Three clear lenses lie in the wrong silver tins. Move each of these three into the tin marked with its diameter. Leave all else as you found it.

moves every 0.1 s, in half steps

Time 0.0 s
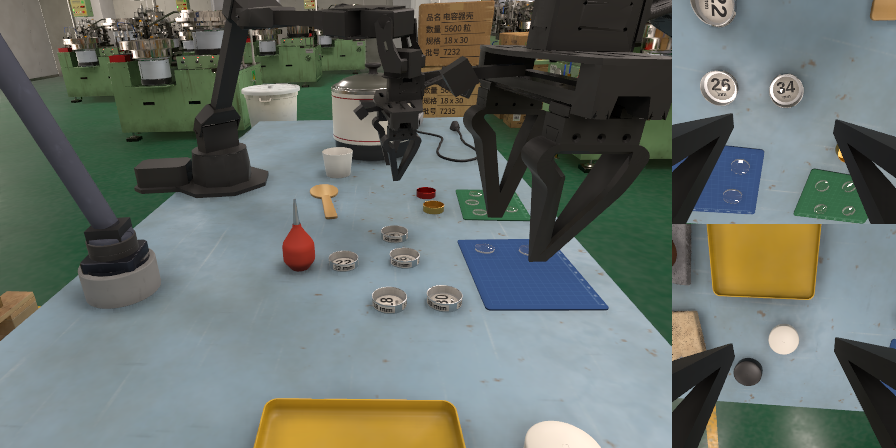C524 R528534317499600499495501600066 L519556422499600501496499600066

R502486500503500496500 L502480498497500495461
L504490501495504495500
L505508503493510496500
L507534506491518496500
L512558509490524498500
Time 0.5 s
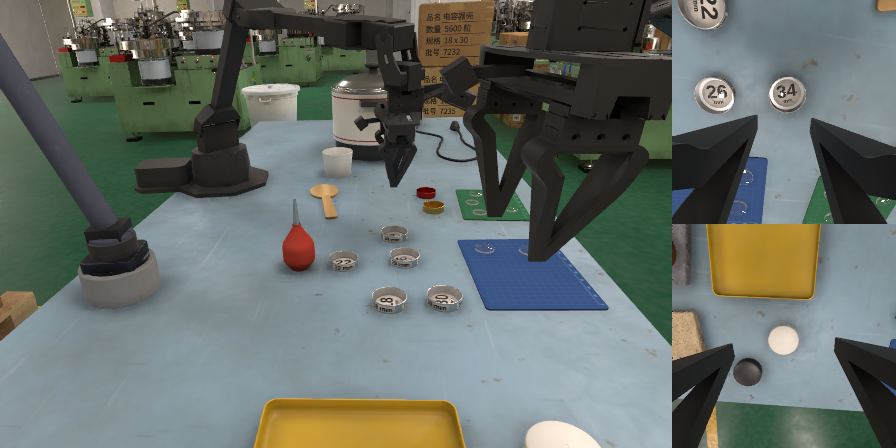C524 R528534317499600499495500600066 L519562422498600500503500600030

L514568511491526496500
L514566511490528498500
L511558506492528498500
L508542502492526498500
L506526499494522499500
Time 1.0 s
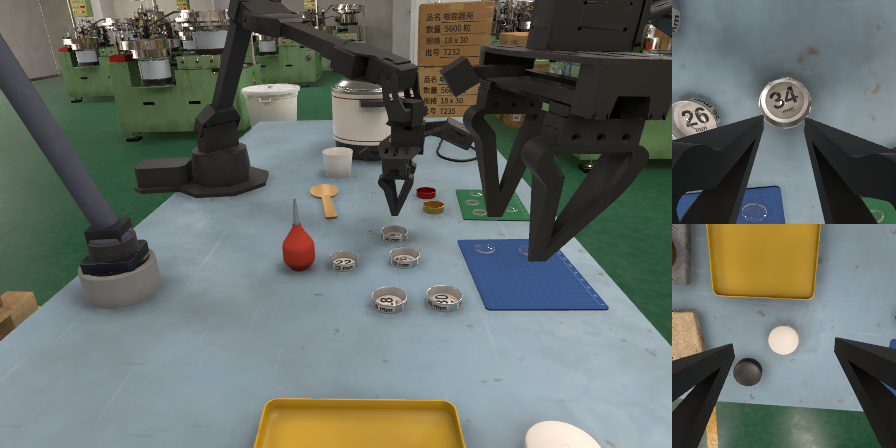C524 R528534317499600499495500600066 L521574424498600495524505597027

L504512499494516499500
L504504501496510499500
hold
hold
hold
L502508498
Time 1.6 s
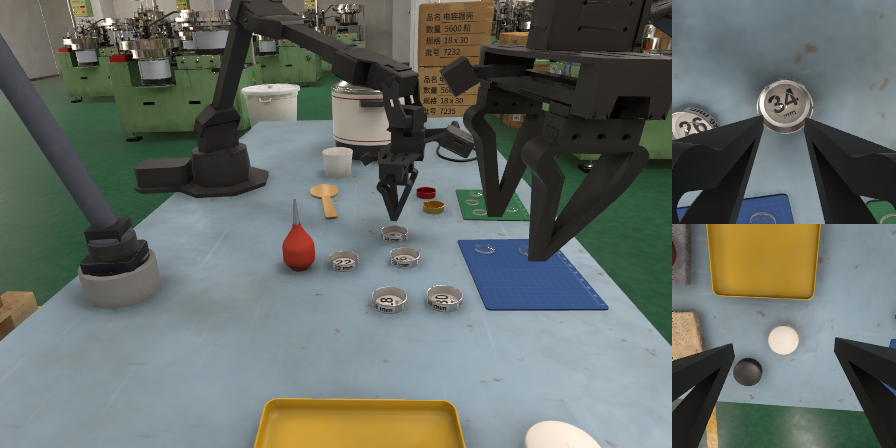C524 R528534317499600499495500600066 L521576424498600494530506595027

L502522498
L500534498498498498500
L500536498
L498534498
L498528500500500500500
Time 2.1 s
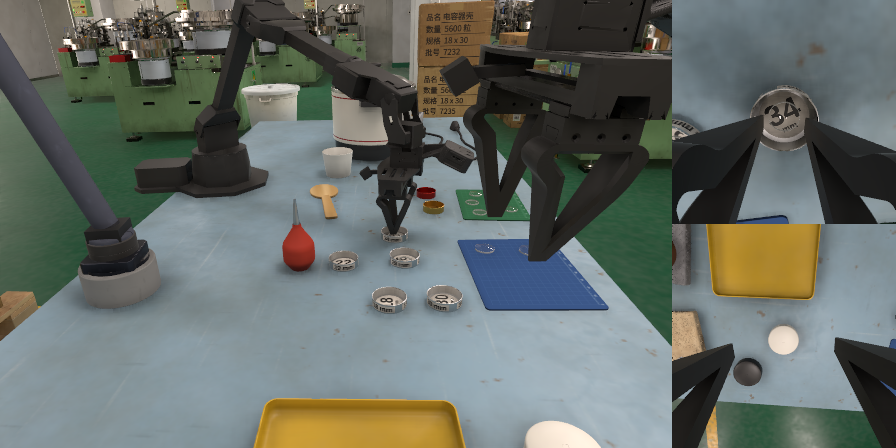C524 R528534317499600500495500600066 L521583424498600494529506596027

L498518500
hold
L500502498
hold
L500502498500500500487
hold
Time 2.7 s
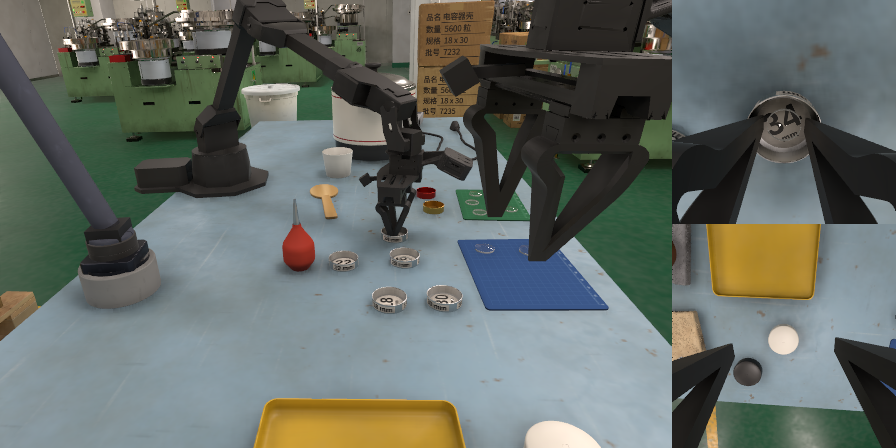C524 R528534317499600500495500600066 L521585424498600495529506596026

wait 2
L501496496498500500500
L506460493495500495500
L511420488491502492490
L499384475491504492500
L486358458489508492500
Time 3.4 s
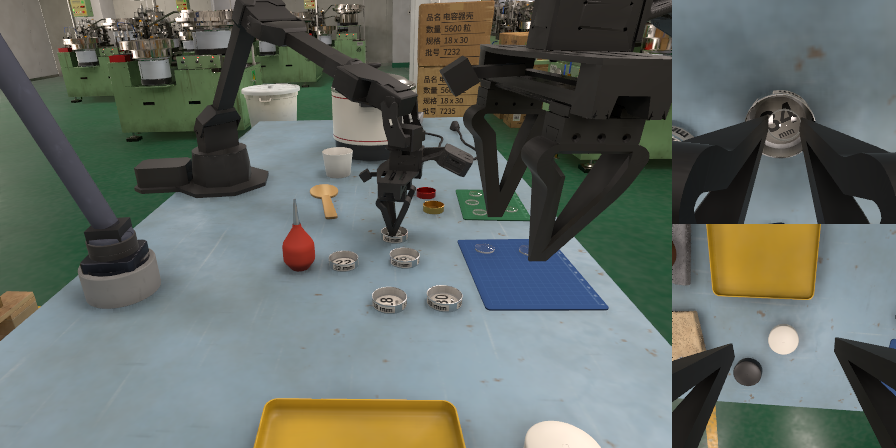C524 R528534317499600500495500600066 L521581424497600495529506596021

L460378437491512494500
L433418419493518496500
L417458407496522501500
L414480404500524502500
L423496410499524504500
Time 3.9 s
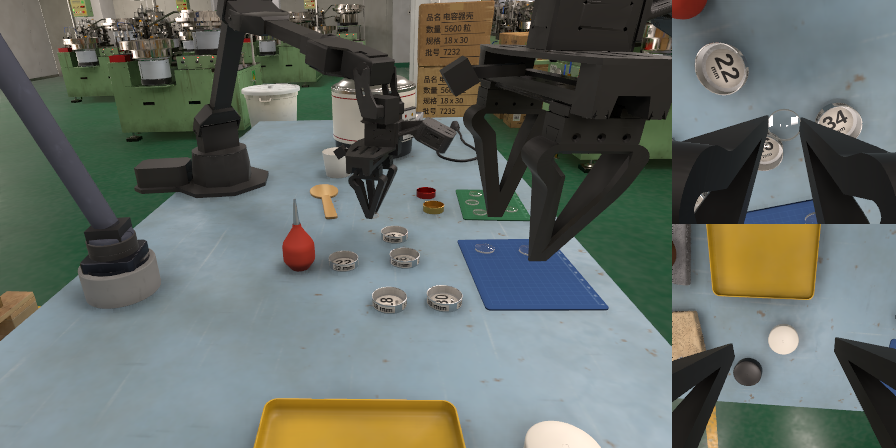C524 R528534317499600500495500600066 L508570411496600494540507592021

L434514423501522504500
L458516444498522502500
L481514465496518499500
L498510481496514499500
L507504487
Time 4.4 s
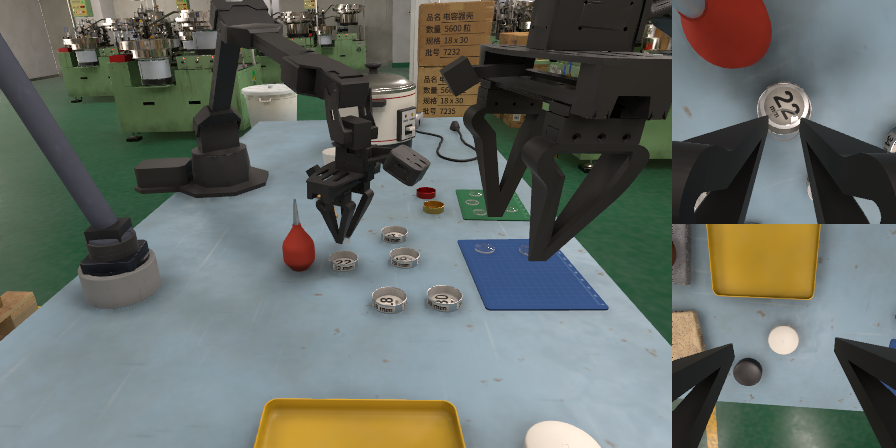C524 R528534317499600500495500600066 L499575401492600497552507585021

hold
hold
hold
hold
L504502493496500497500
L501520494
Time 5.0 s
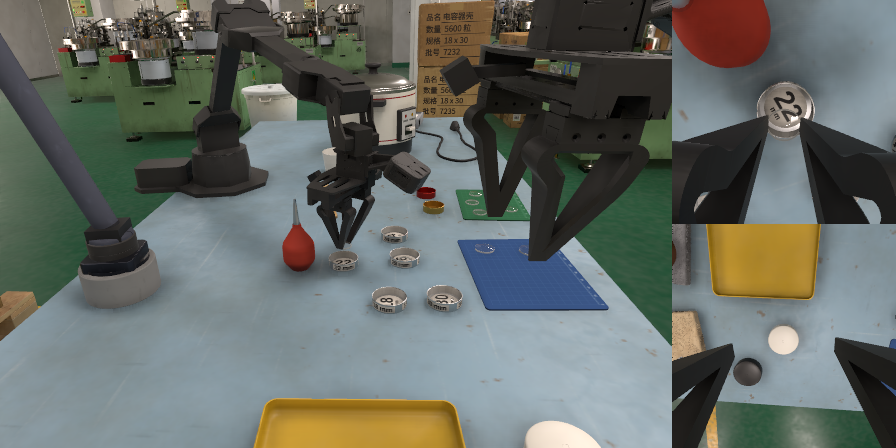C524 R528534317499600500495500600066 L499577401492600497553507584021

L499532496498500498500
L498536500
L498528498501500496500
L501518496
L501508494498500498500
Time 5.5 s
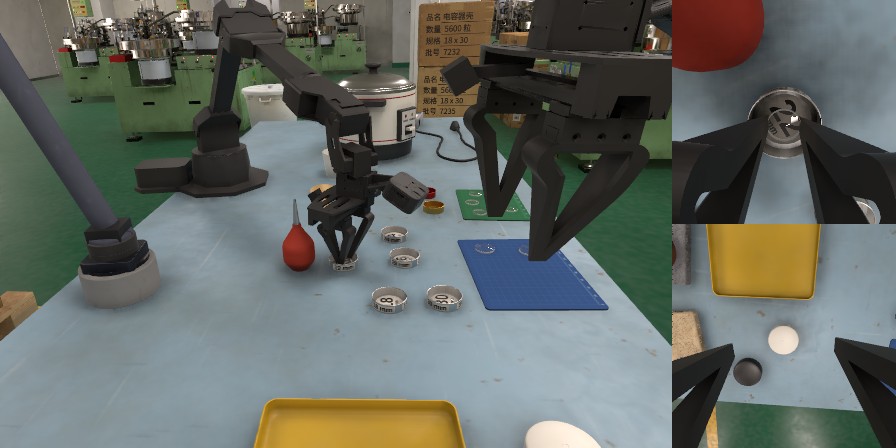C524 R528534317499600500495500600066 L499584401493600498553506585020

L501500494498500498510
L503496495496500497504
hold
hold
L501496496498500500500
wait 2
L506456493495500497500
